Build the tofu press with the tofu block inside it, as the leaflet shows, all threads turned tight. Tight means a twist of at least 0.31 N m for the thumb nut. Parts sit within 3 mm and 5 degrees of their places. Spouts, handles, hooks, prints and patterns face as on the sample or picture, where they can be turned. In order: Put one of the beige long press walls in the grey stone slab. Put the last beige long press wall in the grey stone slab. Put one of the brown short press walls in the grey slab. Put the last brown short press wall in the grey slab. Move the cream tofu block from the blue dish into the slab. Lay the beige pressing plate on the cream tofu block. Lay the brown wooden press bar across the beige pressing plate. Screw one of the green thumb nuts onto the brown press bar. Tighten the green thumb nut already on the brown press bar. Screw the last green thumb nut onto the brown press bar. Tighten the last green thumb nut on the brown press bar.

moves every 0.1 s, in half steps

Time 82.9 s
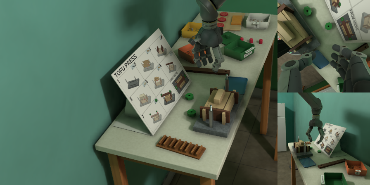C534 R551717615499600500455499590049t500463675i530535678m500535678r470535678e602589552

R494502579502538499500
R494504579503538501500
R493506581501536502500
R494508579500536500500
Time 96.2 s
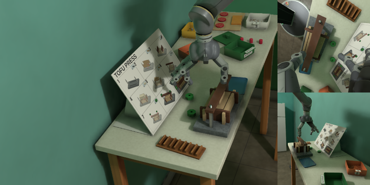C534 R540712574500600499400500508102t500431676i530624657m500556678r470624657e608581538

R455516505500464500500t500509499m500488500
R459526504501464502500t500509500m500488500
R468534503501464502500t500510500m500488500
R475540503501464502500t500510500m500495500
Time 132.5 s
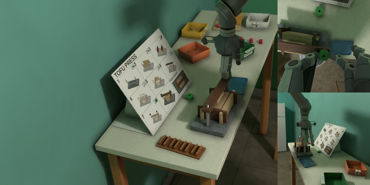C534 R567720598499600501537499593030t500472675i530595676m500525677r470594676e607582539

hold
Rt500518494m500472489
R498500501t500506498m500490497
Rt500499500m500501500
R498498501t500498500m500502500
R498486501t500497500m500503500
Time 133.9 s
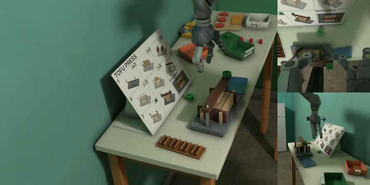C534 R542710603500600500556500583052t500462675i530622659m500536678r470622659e596588539

R424556516501522502500r500503498
R442578511501522502500
R461590507501522502500
R479594505501522502500
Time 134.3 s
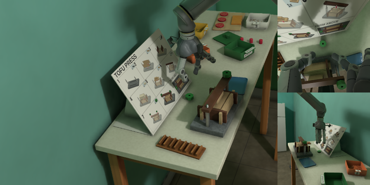C534 R529725606501600500570500572052t500462675i530624657m500536678r470625657e582601543

R490588502501520502500
R496566501
R500544500
R503526501
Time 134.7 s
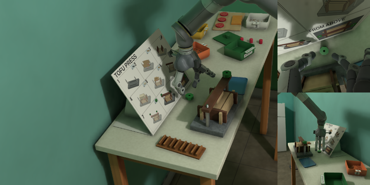C534 R527740606501600500576500565052t500462675i530624657m500536678r470625657e575610546

R503514501
R500508500
R500506500
hold
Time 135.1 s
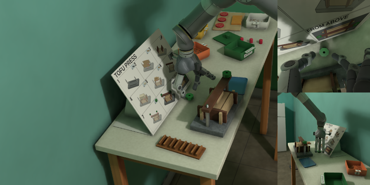C534 R527743606500600500576500565052t500462675i530624657m500536678r470625657e575611547

hold
hold
R500500500
R500506500500502500500
R501510502
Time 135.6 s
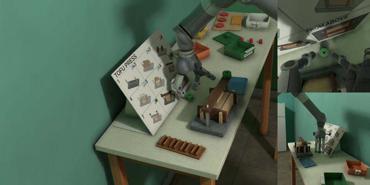C534 R527743606500600500576500565052t500462675i530624657m500536678r470625657e575611547

R501510502
R500508500499500503500
R500508500
R500508500500500500500
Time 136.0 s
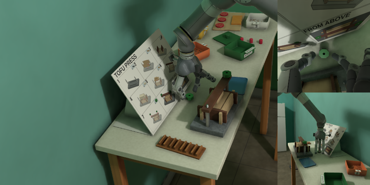C534 R527745606499600500576501565052t500462675i530624657m500536678r470625657e575612548

R500510500
R500510500
R500510500
R500510500
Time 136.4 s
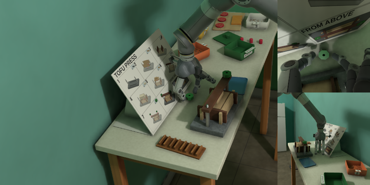C534 R527748606500600500576500565052t500462675i530624657m500536678r470625657e574613548

R500510500
R500506500
hold
hold
Rt500503500m500497500
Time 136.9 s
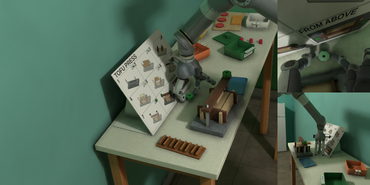C534 R527749606500600500576500565052t500462675i530624657m500536678r470625657e573614549

Rt500511500m500489500
Rm500489500
Rt500507500m500494500
Ri500499501m500496499r500499501
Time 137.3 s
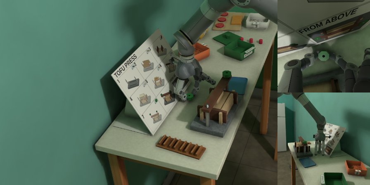C534 R527749606500600500576500565034t500471675i530624657m500527678r470625657e573614549

Rt500506499i500494505m500489497r500496503
Rt500510497i500493506m500483495r500492507
Rt500510497i500492506r500493506
Rt500512497i500492506m500484495r500492506
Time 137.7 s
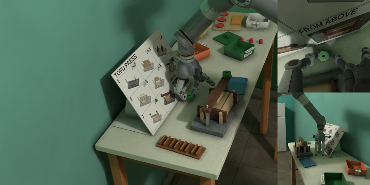C534 R527749606500600500576500565030t500471675i530618663m500525677r470618662e573614549

Ri500492506r500492506
Ri500492505r500493505
Ri500492505r500492505
Ri500492505
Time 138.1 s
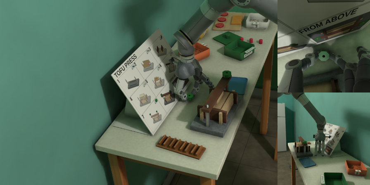C534 R527749606500600500576500565030t500472675i530607670m500525677r470609669e573614549

R500498500i500492505r500495503
R500486500i500492504r500495503
R502472499
R501458497500494500500
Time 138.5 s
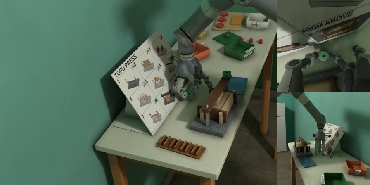C534 R527746606500600500576500565030t500472676i530598675m500525677r470603673e574612548

R501446497500486500500i500497501r500498501
R501434494500476500500
R503428491499470498500
R504424485499466498500r500498501
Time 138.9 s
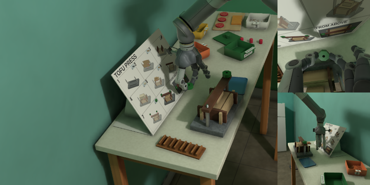C534 R527732605499600500565500576030t500472676i530595676m500525677r470601674e580604545

R504424481500464500500
R506426474500464500500
R509430464499464498500
R510438454499464498500
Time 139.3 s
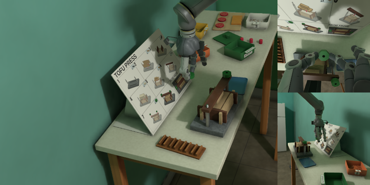C534 R529716599499600500541500591030t500472676i530595676m500525677r470599675e588594540

R511446446499464498500
R514458436499464498500
R515468431499464498500
R515482427499464498500
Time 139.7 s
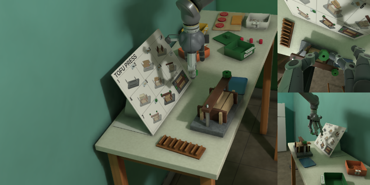C534 R532706585500600500514500599030t500472676i530595676m500525677r470599675e598585533

R515492424499464498500
R517498423500464500500
R517500423500464500500
R519504421499464498500
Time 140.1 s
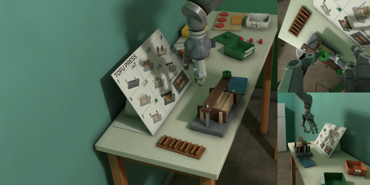C534 R535705568499600501486499599030t500472676i530595676m500525677r470599675e605579527

R517510423499464498500
R516516428499464498500
R513520435499468498500
R510526454500480500500
